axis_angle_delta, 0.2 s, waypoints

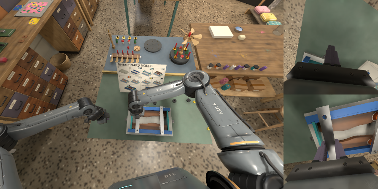R 364 -12 963, 0 -1 -100, -25 -97 1, 28. L 385 233 953, 0 0 -100, 100 1 0, 0. Base. Head -12 67. Camera 217 -11 1707, 38 -8 -92, -20 -98 0

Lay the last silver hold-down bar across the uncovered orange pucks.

right position: 0.1 0.2 -2.2; rotation: 0.84 -0.47 0.28 0.3; gripper: 0.0
left position: 0.0 -0.1 0.0; rotation: -0.94 0.33 -0.12 0.1; gripper: 0.0
base: 0.0 0.0 0.0
